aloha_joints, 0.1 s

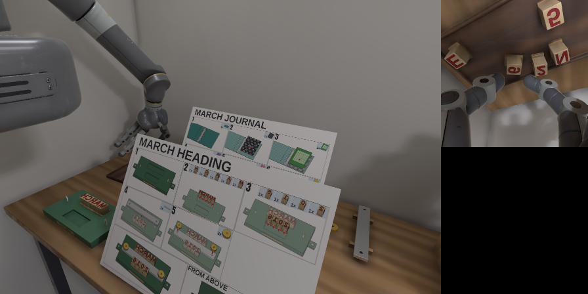R joints -53 80 -40 83 -77 -54 8, 609 323 860, 5 26 -96, -91 40 6, 26, tips 0 -26 176, 30 122 159, 0 23 178, -30 122 159. Torso joints 980. Base. Camera -3 -373 1265, 78 47 -42, 52 -85 2
[-0.920, 1.397, -0.698, 1.446, -1.348, -0.945, 0.137, 0.17, 0.000, -0.026, 0.176, 0.030, 0.122, 0.159, 0.000, 0.023, 0.178, -0.030, 0.122, 0.159, 0.980, 0.000, 0.000, 0.000]

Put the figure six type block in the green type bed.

[-0.911, 1.415, -0.686, 1.436, -1.331, -0.930, 0.122, 0.17, 0.000, -0.025, 0.176, 0.030, 0.125, 0.156, 0.000, 0.024, 0.178, -0.030, 0.125, 0.156, 0.980, 0.000, 0.000, 0.000]
